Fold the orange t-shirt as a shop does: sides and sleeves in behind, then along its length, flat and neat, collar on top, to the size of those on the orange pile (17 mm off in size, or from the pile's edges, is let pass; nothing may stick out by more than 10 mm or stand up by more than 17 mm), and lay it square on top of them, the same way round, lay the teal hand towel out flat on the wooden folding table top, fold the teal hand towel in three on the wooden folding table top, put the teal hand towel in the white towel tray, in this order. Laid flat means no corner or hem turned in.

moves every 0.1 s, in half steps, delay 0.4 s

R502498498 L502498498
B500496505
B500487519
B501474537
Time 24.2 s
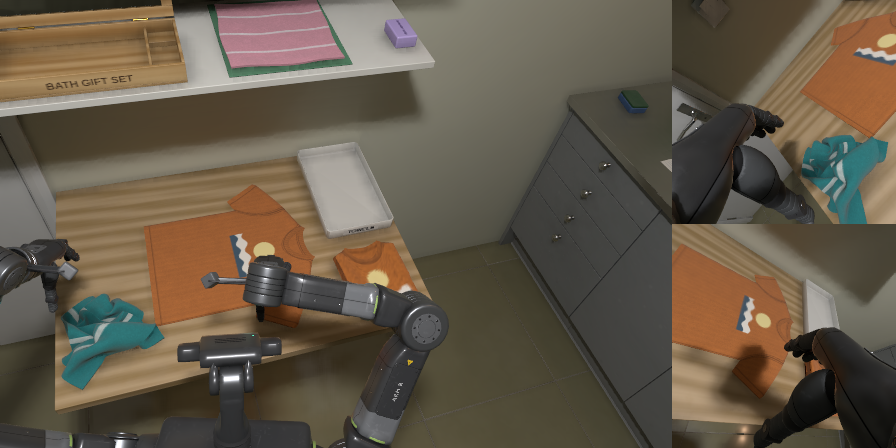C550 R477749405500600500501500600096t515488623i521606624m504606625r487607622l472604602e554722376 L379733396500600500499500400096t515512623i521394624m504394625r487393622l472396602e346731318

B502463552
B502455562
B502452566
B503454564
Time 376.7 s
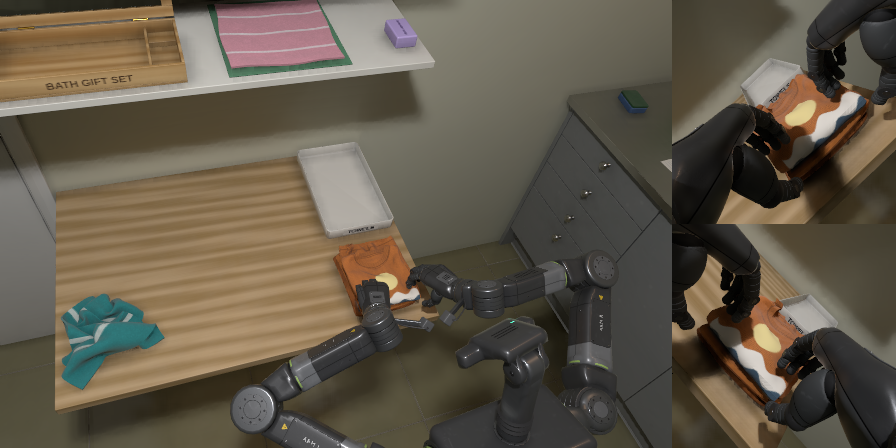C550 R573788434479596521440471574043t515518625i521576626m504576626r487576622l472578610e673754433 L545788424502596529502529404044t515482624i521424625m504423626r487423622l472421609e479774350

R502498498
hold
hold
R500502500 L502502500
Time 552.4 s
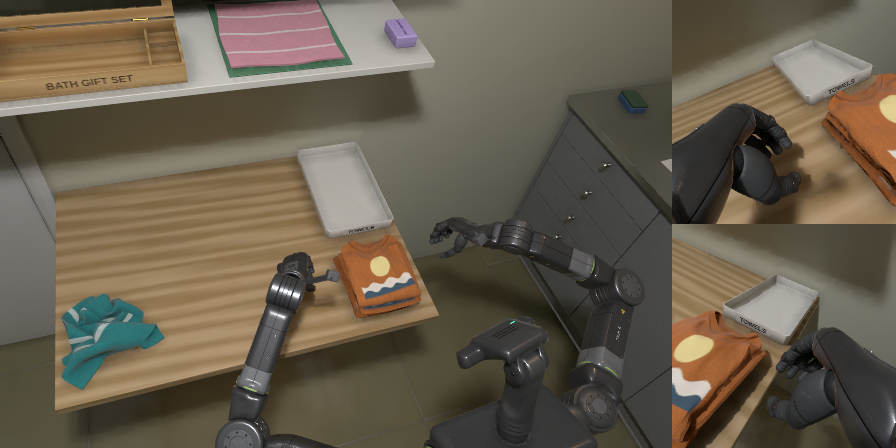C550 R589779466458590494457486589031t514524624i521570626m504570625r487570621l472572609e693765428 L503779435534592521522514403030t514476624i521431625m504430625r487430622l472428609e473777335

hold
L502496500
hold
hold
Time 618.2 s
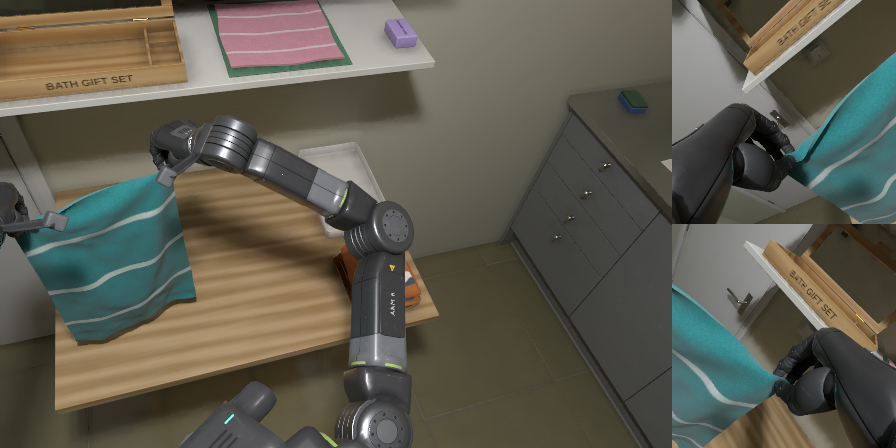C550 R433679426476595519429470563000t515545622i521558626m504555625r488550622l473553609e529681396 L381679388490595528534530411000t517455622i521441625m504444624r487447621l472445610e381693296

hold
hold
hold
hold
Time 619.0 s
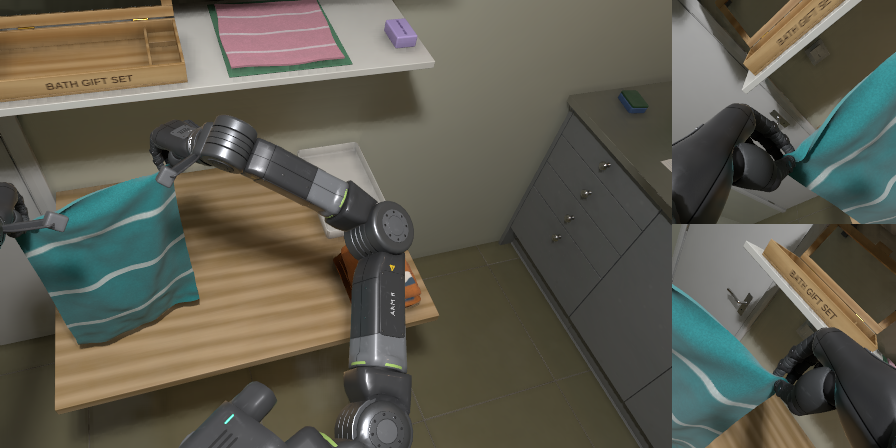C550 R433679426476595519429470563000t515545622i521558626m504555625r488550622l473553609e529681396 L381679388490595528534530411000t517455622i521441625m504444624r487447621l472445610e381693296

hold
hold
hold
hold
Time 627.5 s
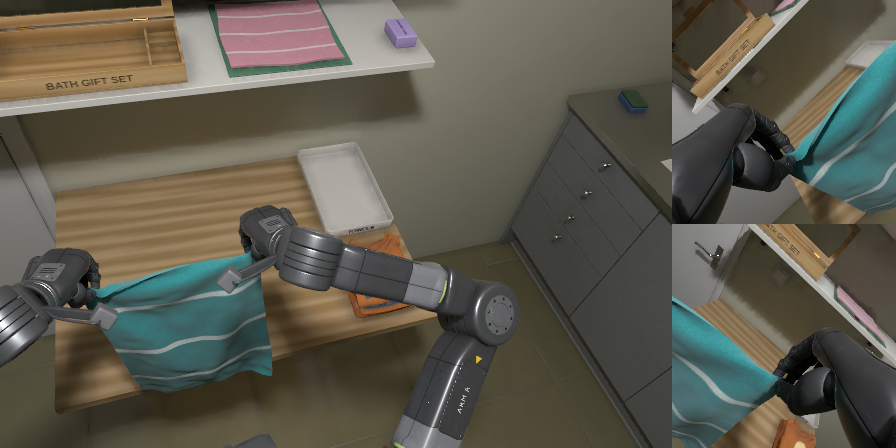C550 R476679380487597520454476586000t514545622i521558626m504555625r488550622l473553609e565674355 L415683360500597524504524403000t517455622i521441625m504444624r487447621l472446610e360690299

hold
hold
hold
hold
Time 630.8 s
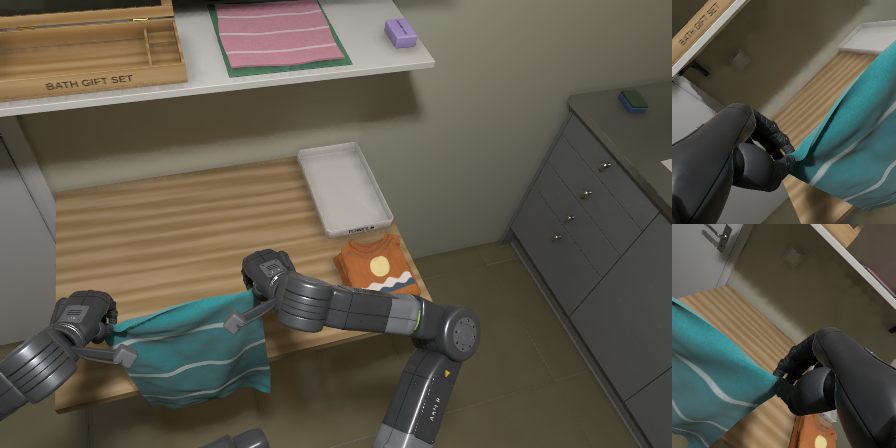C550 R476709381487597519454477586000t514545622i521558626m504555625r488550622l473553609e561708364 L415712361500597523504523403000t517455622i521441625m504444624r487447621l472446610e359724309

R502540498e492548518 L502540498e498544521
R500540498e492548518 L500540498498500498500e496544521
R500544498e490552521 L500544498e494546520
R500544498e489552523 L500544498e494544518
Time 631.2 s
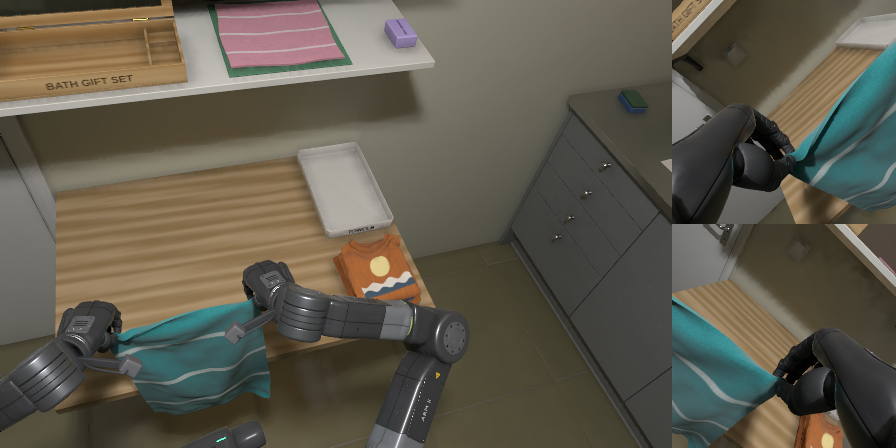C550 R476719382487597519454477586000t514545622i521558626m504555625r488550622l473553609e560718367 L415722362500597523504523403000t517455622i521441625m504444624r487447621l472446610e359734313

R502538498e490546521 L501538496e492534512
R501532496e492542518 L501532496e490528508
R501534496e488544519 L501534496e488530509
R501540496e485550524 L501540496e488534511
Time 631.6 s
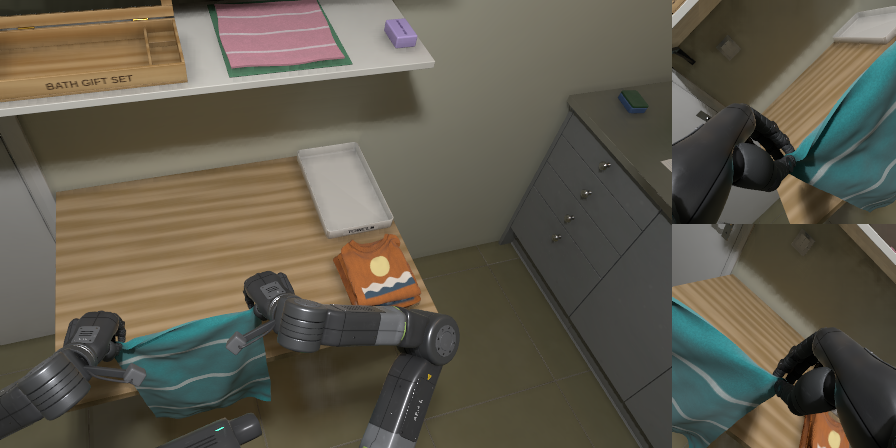C550 R476727382487597519454477586000t514545622i521558626m504555625r488550622l473553609e558727371 L415731362500598522504522403000t517455622i521441625m504444624r487447621l472446610e358742317

R501538496e485548524 L501538496502500500500e490532510
R503528493e484542520 L501530494502500502500e492526510
R502518491502500502500e483534518 L502518491e494520511
R502506491e488522513
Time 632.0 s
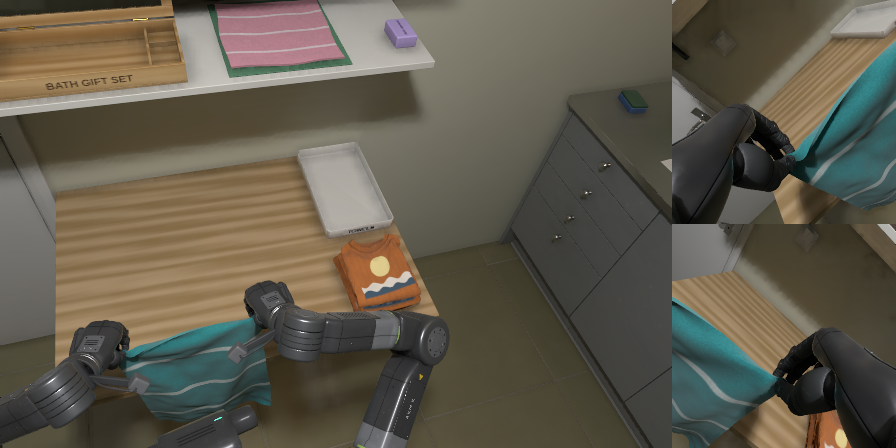C550 R476735381487597519454477586000t514545622i521558626m504555625r488550622l473553609e556736375 L415739361500598522504522403000t517455622i521441625m504444624r487447621l472446610e357748319

L503496493
R503496495
hold
R500502500 L500502500500500500500
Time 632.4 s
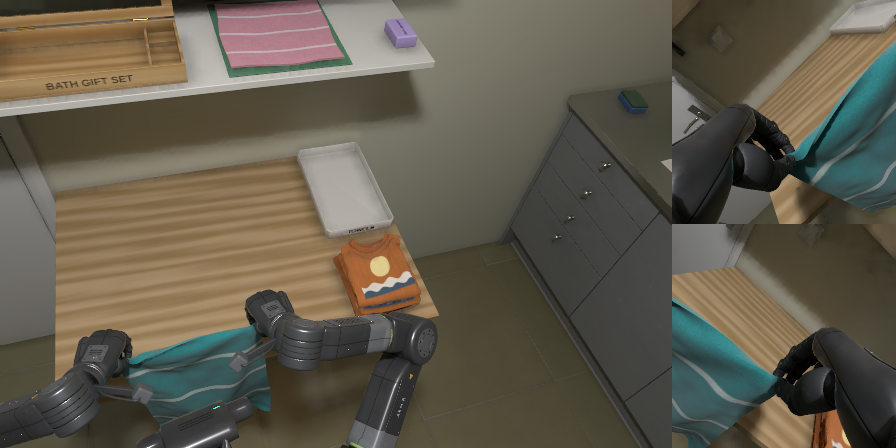C550 R476741381487597519454477586000t514545622i521558626m504555625r488550622l473553609e553744379 L415745361500597523504523403000t517455622i521441625m504444624r487447621l472446610e355753321

L500502502
hold
hold
B506500500
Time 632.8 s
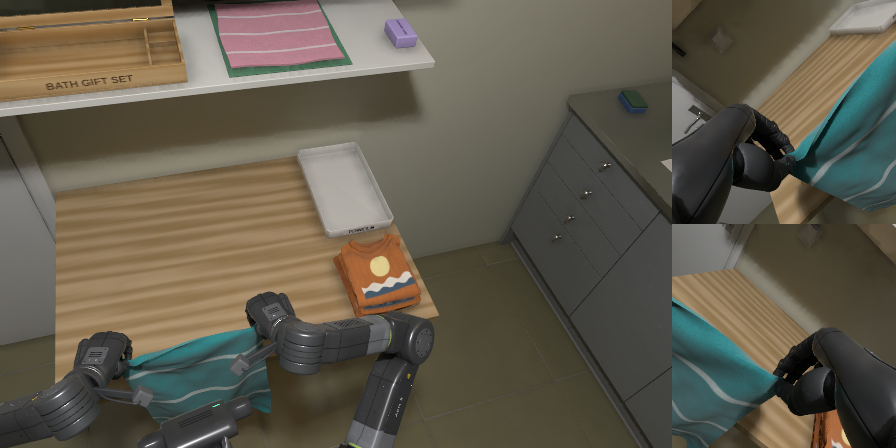C550 R477741380487597520454476586000t514545622i521558626m504555625r488550622l473553609e552744379 L415745360500597523504523403000t517455622i521441625m504444624r487447621l472446610e356753321

B517500500
B530500500
B541500500
B550500499
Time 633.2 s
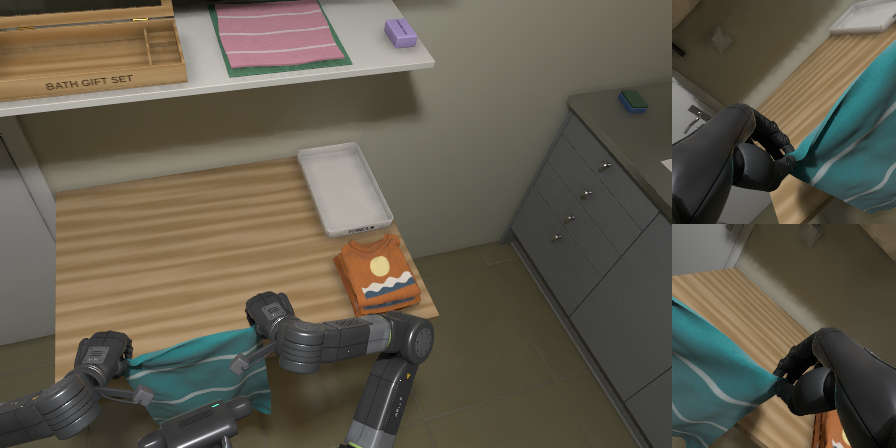C550 R477741380487597520454476586000t514545622i521558626m504555625r488550622l473553609e552744379 L415745360500597523504523403000t517455622i521441625m504444624r487447621l472446610e356753321

B555501499
B557501500
B556500500
B552500500
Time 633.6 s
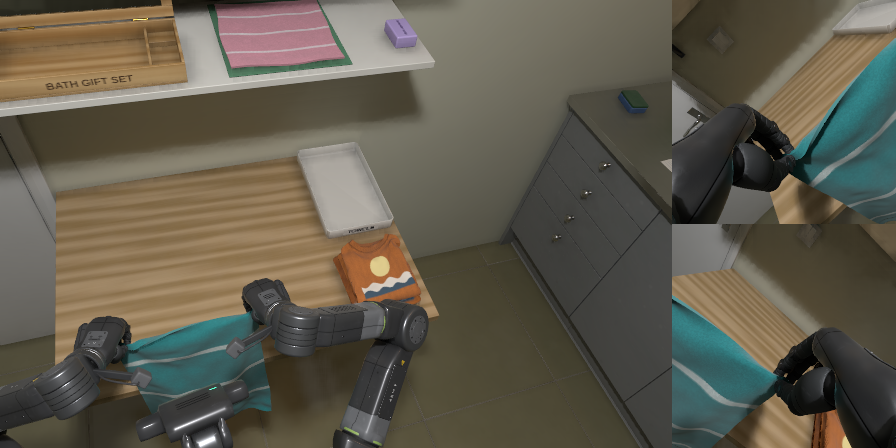C550 R473741390487597520454476586000t514545622i521558626m504555625r488550622l473553609e549745390 L412745370500597523504523403000t517455622i521441625m504444624r487447621l472446610e352753332

B545500499
B535500499
B525500500
B513501500
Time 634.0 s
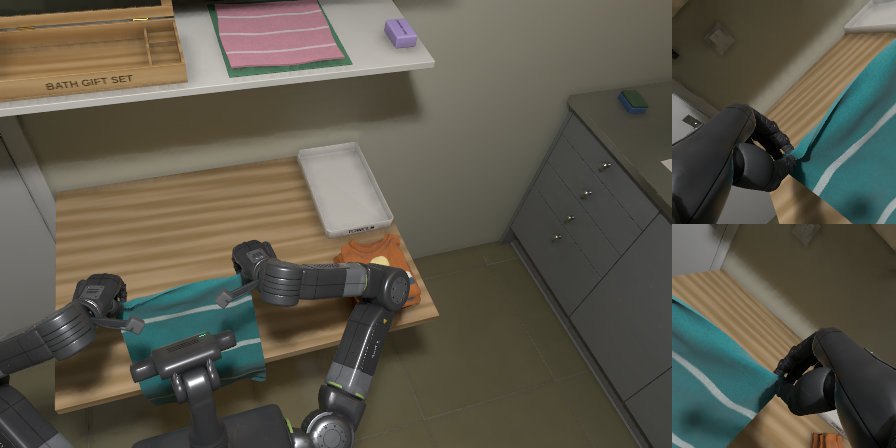C550 R465741413487597520454476586000t514545622i521558626m504555625r488550622l473553609e541744412 L404745394500597523504523403000t517455622i521441625m504444624r487447621l472446610e345753354

hold
hold
hold
L498500502500500500500
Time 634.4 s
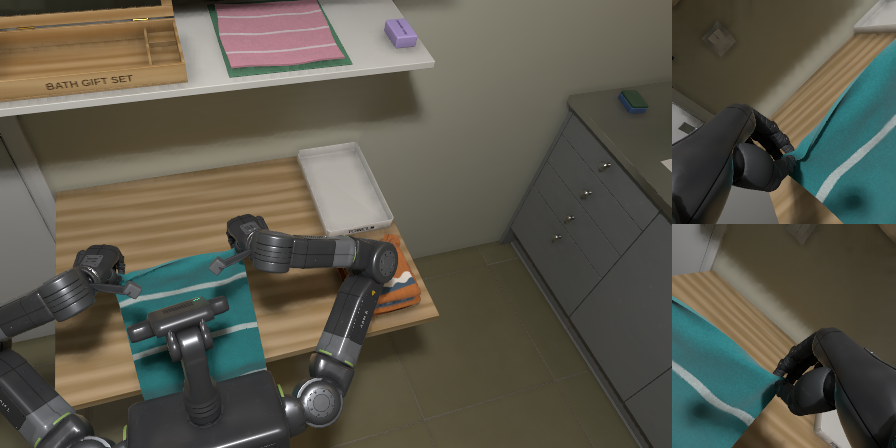C550 R461741428487597520455476586000t514545622i521558626m504555625r488550622l473553609e537744426 L400745408500597523504523403000t517455622i521441625m504444624r487447621l472446610e340753369

hold
hold
L502498498
hold
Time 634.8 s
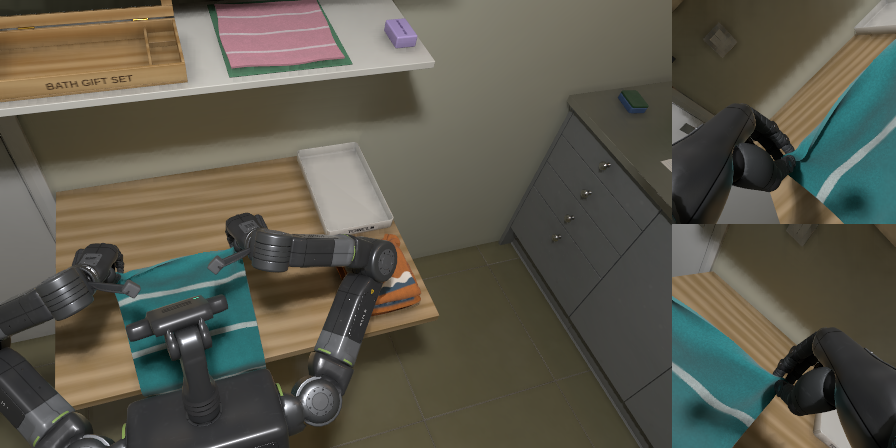C550 R461741428487597520455476586000t514545622i521558626m504555625r488550622l473553609e536744427 L399745408500597524504524403000t517455622i521441625m504444624r487447621l472446610e340753370

hold
hold
hold
hold
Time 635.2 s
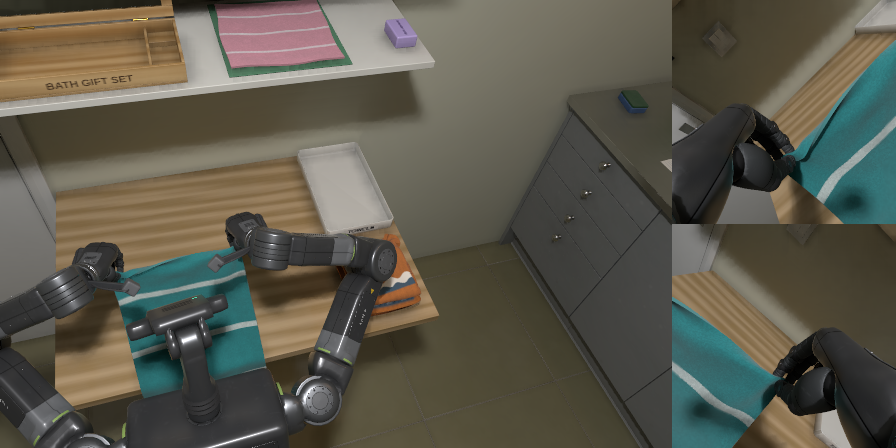C550 R461741429487597520455476586000t514545622i521558626m504555625r488550622l473553609e536744427 L399745409500597523504523403000t517455622i521441625m504444624r487447621l472446610e339753370

hold
hold
hold
hold
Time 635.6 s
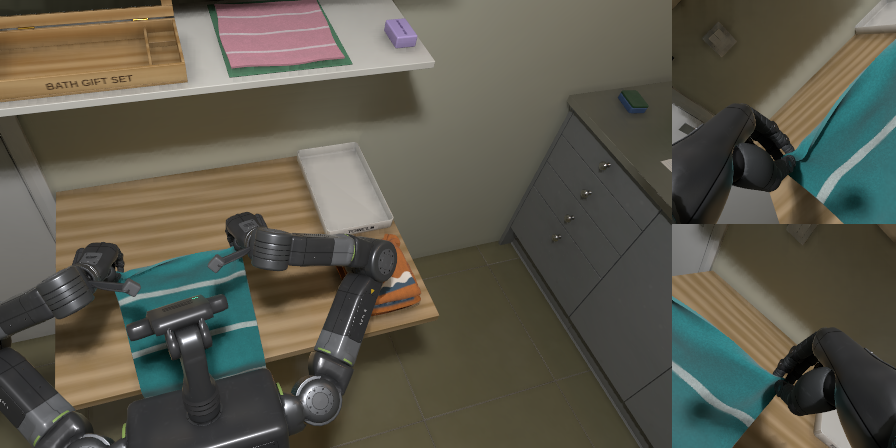C550 R461741429487597520455476586000t514545622i521558626m504555625r488550622l473553609e536744427 L399745409500597523504523403000t517455622i521441625m504444624r487447621l472446610e339753370

hold
hold
hold
hold
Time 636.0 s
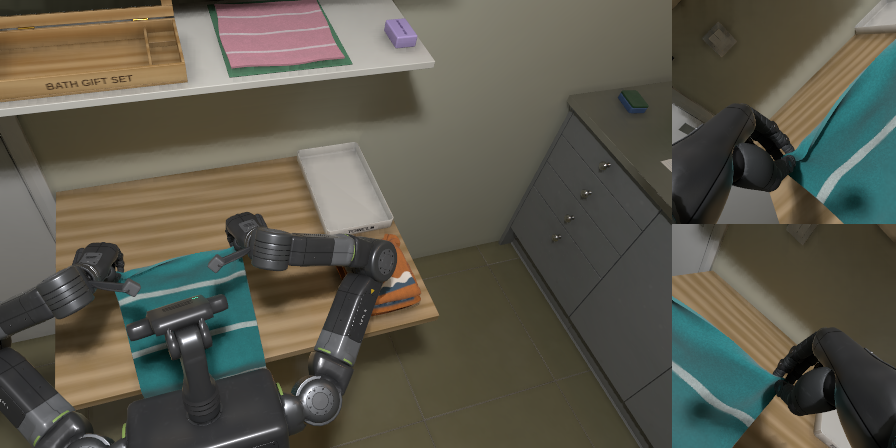C550 R461741429487597520455476586000t514545622i521558626m504555625r488550622l473553609e536744427 L399745409500597523504523403000t517455622i521441625m504444624r487447621l472446610e339753370

hold
hold
hold
hold
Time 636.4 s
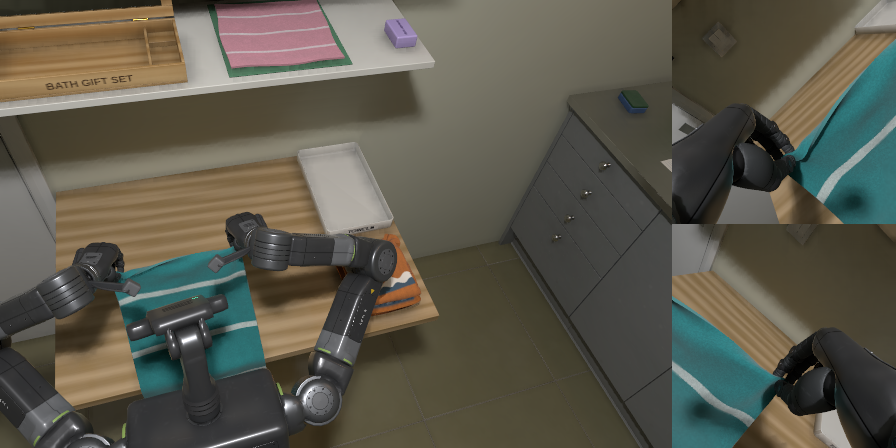C550 R461741429487597520455476586000t514545622i521558626m504555625r488550622l473553609e536744427 L399745409500597523504523403000t517455622i521441625m504444624r487447621l472446610e339753370

hold
hold
hold
hold
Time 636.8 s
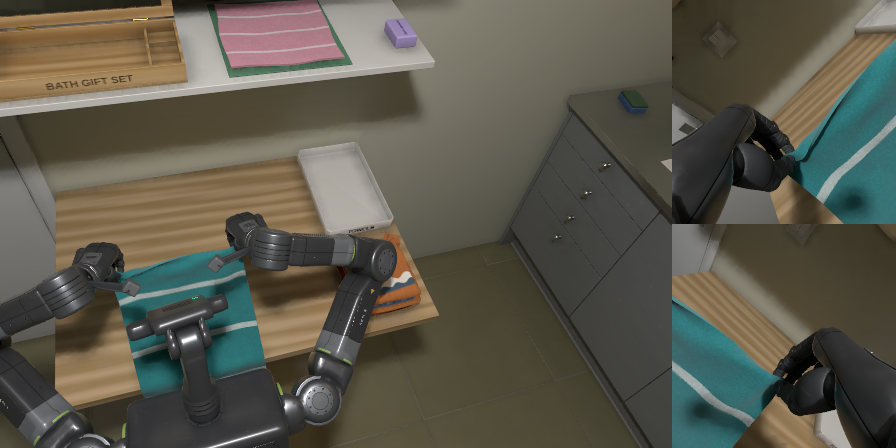C550 R461741429487597520455476586000t514545622i521558626m504555625r488550622l473553609e536744427 L399745409500597523504523403000t517455622i521441625m504444624r487447621l472446610e339753370

hold
hold
hold
hold
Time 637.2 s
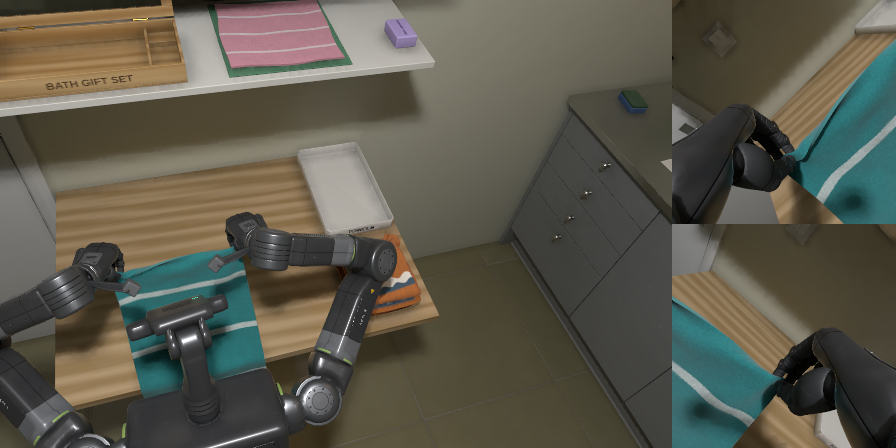C550 R461741429487597520455476586000t514545622i521558626m504555625r488550622l473553609e536744427 L399745409500597523504523403000t517455622i521441625m504444624r487447621l472446610e339753370

hold
hold
hold
hold
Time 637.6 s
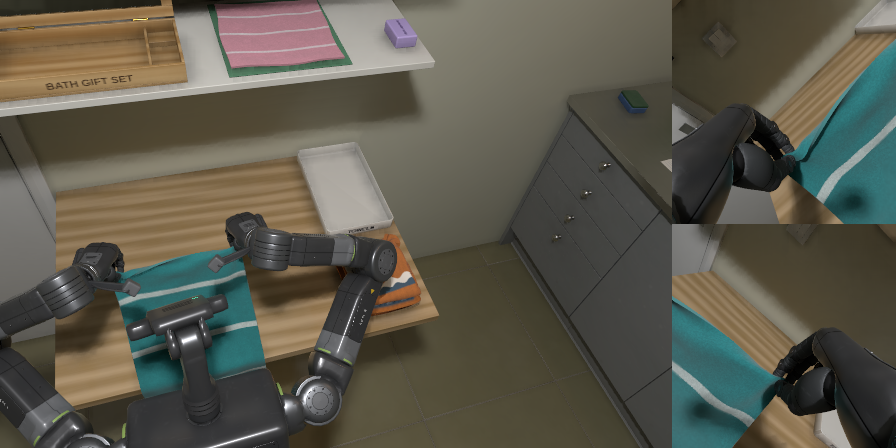C550 R461741429487597520455476586000t514545622i521558626m504555625r488550622l473553609e536744427 L399745409500597523504523403000t517455622i521441625m504444624r487447621l472446610e339753370

hold
hold
hold
hold
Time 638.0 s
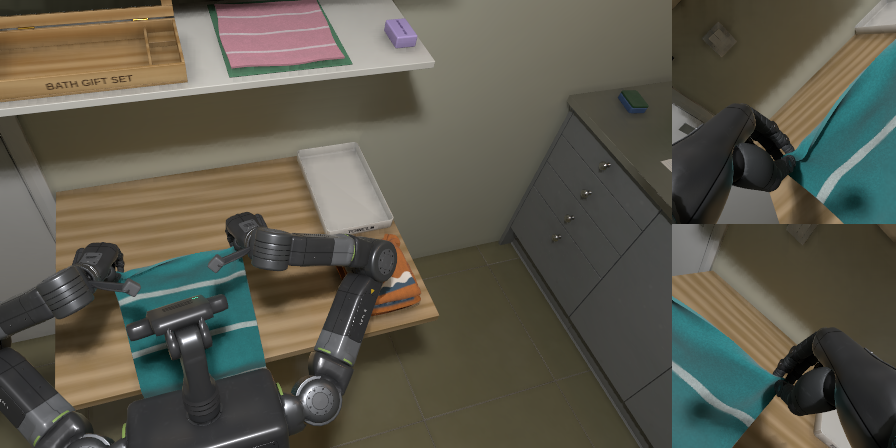C550 R461741429487597520455476586000t514545622i521558626m504555625r488550622l473553609e536744427 L399745409500597523504523403000t517455622i521441625m504444624r487447621l472446610e339753370

hold
hold
hold
hold
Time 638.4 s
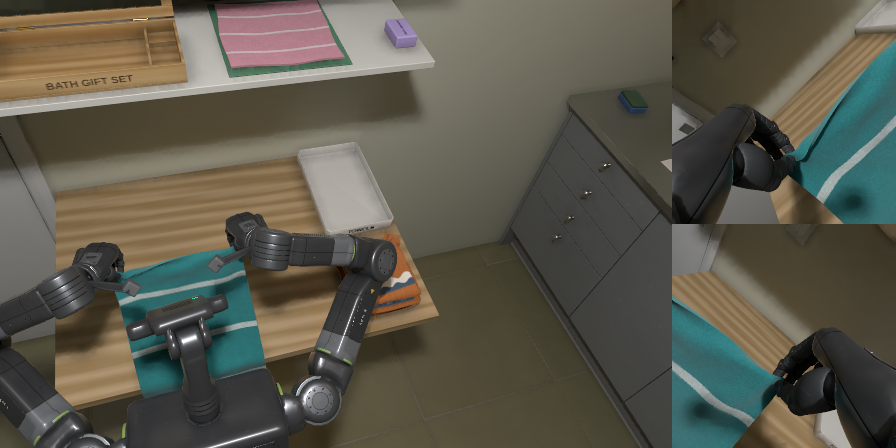C550 R461741429487597520455476586000t514545622i521558626m504555625r488550622l473553609e536744427 L399745409500597523504523403000t517455622i521441625m504444624r487447621l472446610e339753370

hold
hold
hold
hold
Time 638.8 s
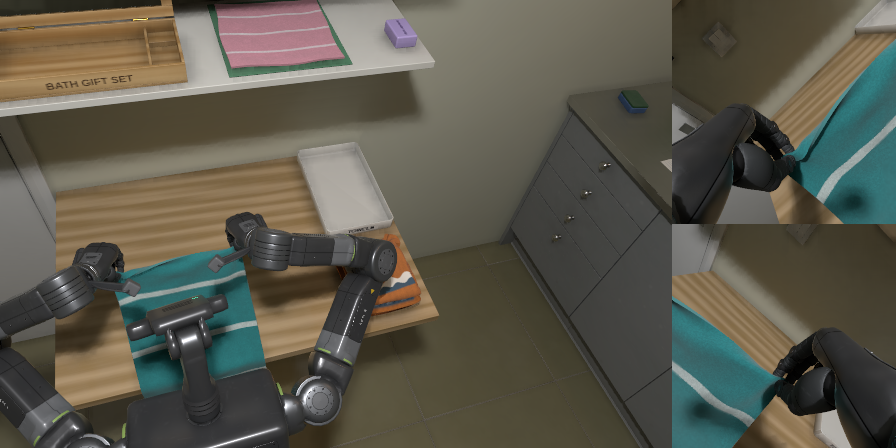C550 R461741429487597520455476586000t514545622i521558626m504555625r488550622l473553609e536744427 L399745409500597523504523403000t517455622i521441625m504444624r487447621l472446610e339753370

hold
hold
hold
hold
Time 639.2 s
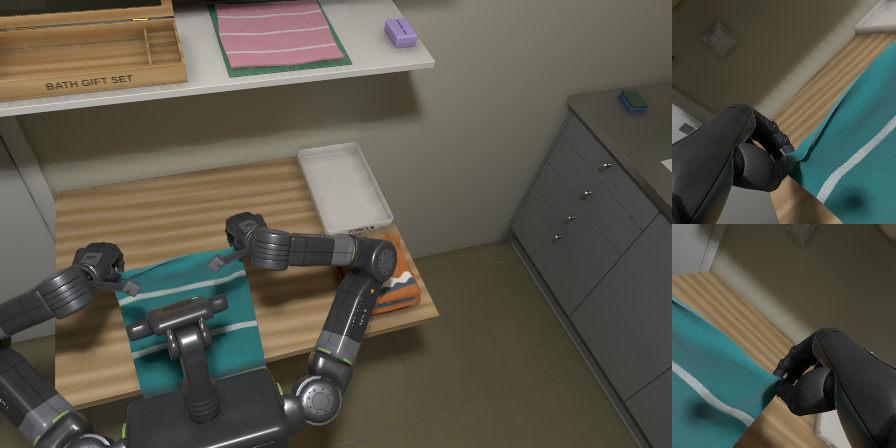C550 R461741429487597520455476586000t514545622i521558626m504555625r488550622l473553609e536744427 L399745409500597523504523403000t517455622i521441625m504444624r487447621l472446610e339753370

hold
hold
R498504509e509502496 L498504509e494502491
R494512522e519500492 L494510520e485498479
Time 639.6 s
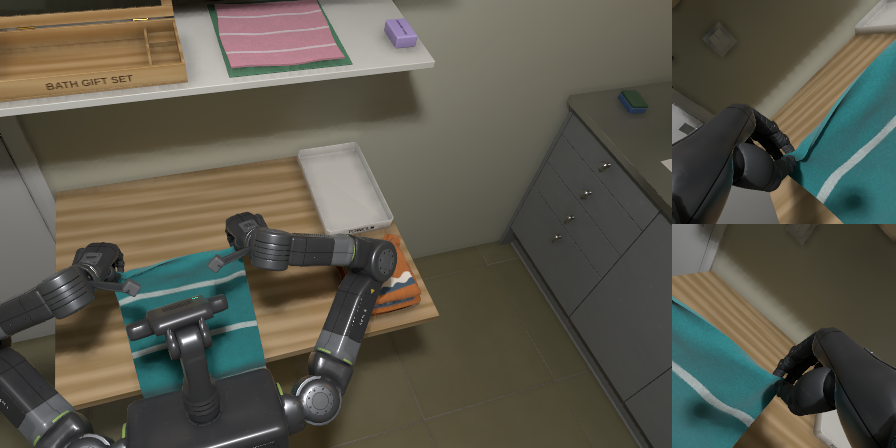C550 R461741429487597520455476586000t514545622i521558626m504555625r488550622l473553609e536744427 L399745409500597523504523403000t517455622i521441625m504444624r487447621l472446610e339753370

R491518533e525502491 L490516531e480500472
R489520535498500500500e523500491 L489518533500500500500e482498475
R488522537e523502491 L489522535498500498500e483504477
R488524539e517504492 L488522537e487504478
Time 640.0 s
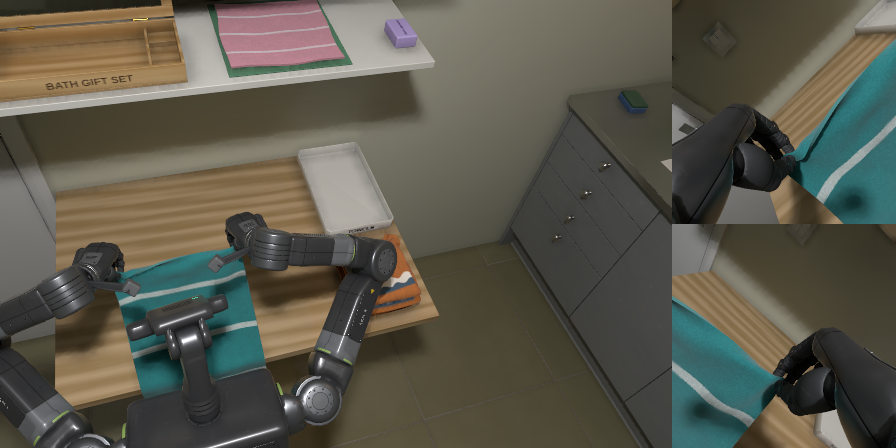C550 R460742429487597520454476586000t514545622i521558626m504555625r488550622l473553609e536744427 L399745410500597523504523403000t517455622i521441625m504444624r487447621l472446610e339753370

R487526544500500500500e511514502 L487524542
R487528546e504520507 L487526542500500500500
R486532548498500500500 L487530544
R486532550 L485530546498500500500
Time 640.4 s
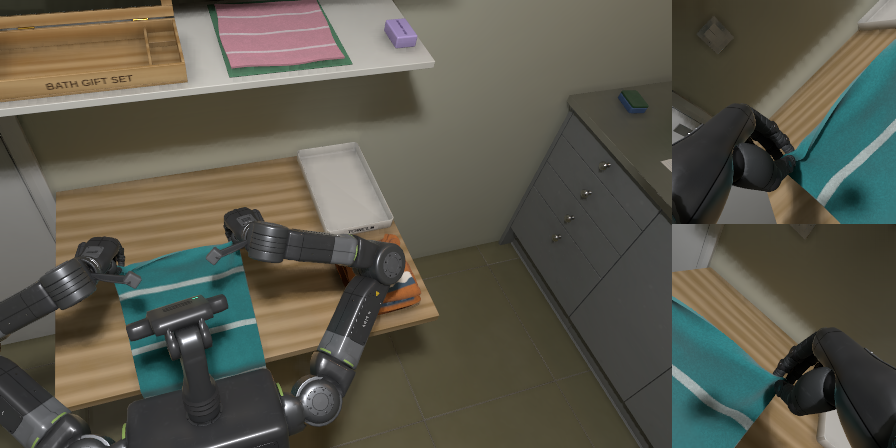C550 R458746436487597519455477586000t514545622i521558626m504555625r488550622l473553609e541744425 L397749416500597522504522403000t517455622i521441625m504444624r487447621l472446610e336753365

R486534550498500500500 L485532546
R486536550498500498500 L485534546
R484538550 L486536548498500498500
R483540553498500500500 L484538549
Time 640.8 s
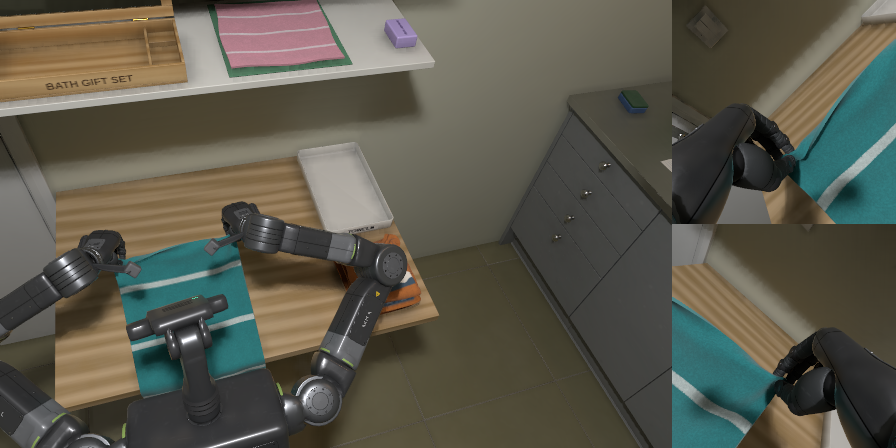C550 R456751444487597518454478586000t514545622i521558626m504555625r488550622l473553609e542747426 L395754424500598521504521402000t517455622i521441625m504445624r487447621l472446610e334756364

R483542553498502500500 L484538550498500498500
R485544552496502499500 L484542549498500498500
R485546552496502499500 L484542549496498499500
R485546552496502499500l500499500 L483542547
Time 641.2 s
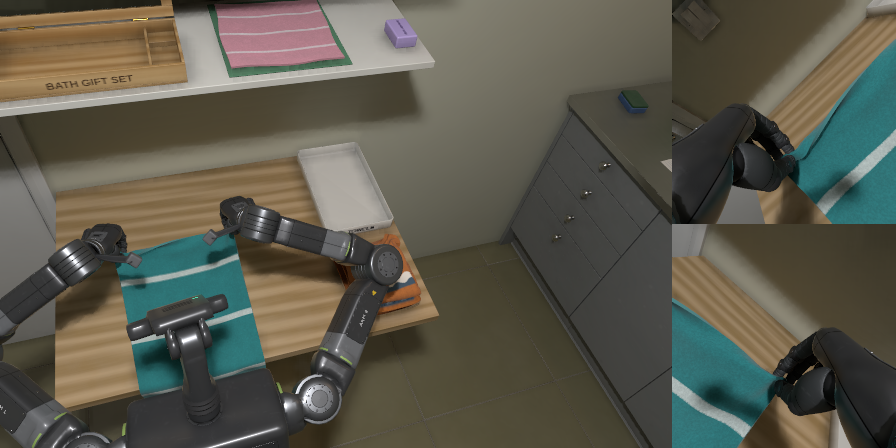C550 R452759455488598516454480587000t514545622i521558626m504555625r488550622l473553609e540752429 L391762434500598520504520402000t517455622i521441625m504445624r487447621l472446610e334761366

R485548552496502501500 L483542547498500498500
R485546552496504501500 L485544546498500498500
R485546552 L485544546496500499500
R484542550498502498500 L485540546496500499500
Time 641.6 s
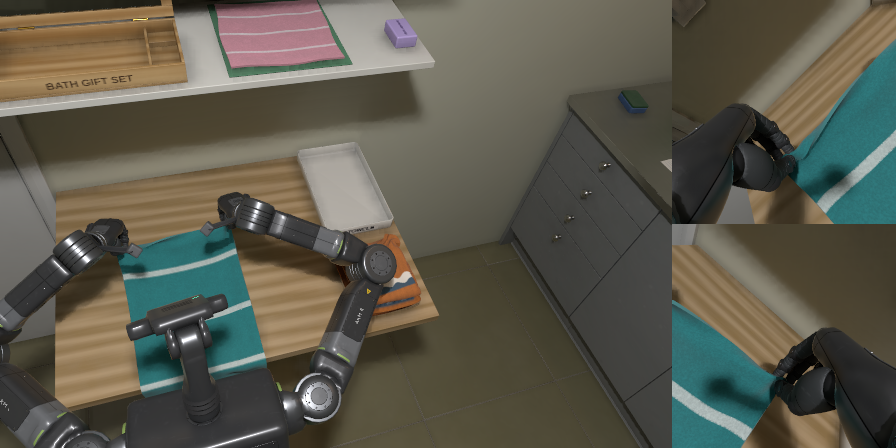C550 R449768466489598513455483588000t514545622i521558626m504555625r488550622l473553609e538757431 L388770444502599517504517402000t517455622i521441625m504445624r487447621l472446610e335767369

R486544548496502499500 L483538545
R485540546496504499500 L485538542498500498500
R487540546 L486538540496500499500
R487538546498504498500 L486536540
